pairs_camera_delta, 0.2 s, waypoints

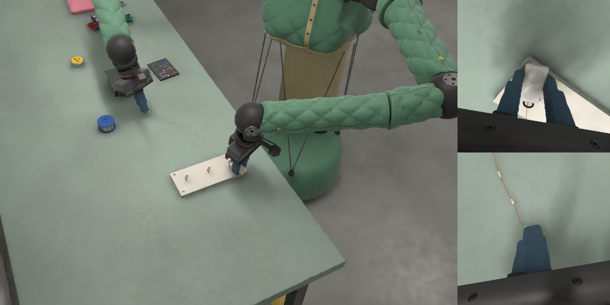R -276 -144 1540, 24 80 56, -62 56 -54, 0. L 32 41 1380, -13 61 79, -62 57 -54, 26. Camera 1876, 3 -67 -74

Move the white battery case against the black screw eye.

R: position x=-1 y=-1 z=+0 rotation rx=+0.0 ry=+0.1 rz=+0.0 grip=+40 | L: position x=+0 y=+0 z=+1 grip=-6
